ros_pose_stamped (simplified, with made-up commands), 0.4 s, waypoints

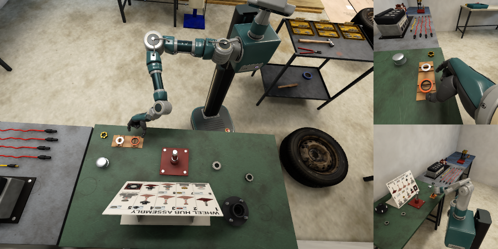R 300 -671 67, 46 -36 -82, -62 -78 -1, 46, tips 15 5 125, 15 89 126, 6 44 74, -10 40 66, -22 39 60. Base. Camera 739 -552 964, -43 16 -89, 22 97 7
pose: {position: {x: 0.2999, y: -0.6712, z: 0.0672}, orientation: {x: 0.899, y: -0.315, z: 0.288, w: 0.098}}
gripper: {position: 0.0462}
thumb: {thumb_x: 0.0154, thumb_y: 0.0050, thumb_z: 0.1245}
index: {index_x: 0.0152, index_y: 0.0886, index_z: 0.1256}
middle: {middle_x: 0.0064, middle_y: 0.0437, middle_z: 0.0743}
ring: {ring_x: -0.0101, ring_y: 0.0401, ring_z: 0.0661}
little: {little_x: -0.0216, little_y: 0.0391, little_z: 0.0601}
base: {forward: 0.0000, left: 0.0000, turn_left: 0.000}

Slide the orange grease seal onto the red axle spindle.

pose: {position: {x: 0.3193, y: -0.6854, z: 0.0352}, orientation: {x: 0.899, y: -0.314, z: 0.286, w: 0.102}}
gripper: {position: 0.0340}
thumb: {thumb_x: 0.0154, thumb_y: 0.0183, thumb_z: 0.1240}
index: {index_x: 0.0157, index_y: 0.0759, index_z: 0.1251}
middle: {middle_x: 0.0064, middle_y: 0.0437, middle_z: 0.0729}
ring: {ring_x: -0.0101, ring_y: 0.0400, ring_z: 0.0651}
little: {little_x: -0.0206, little_y: 0.0391, little_z: 0.0580}
base: {forward: 0.0001, left: 0.0000, turn_left: 0.000}
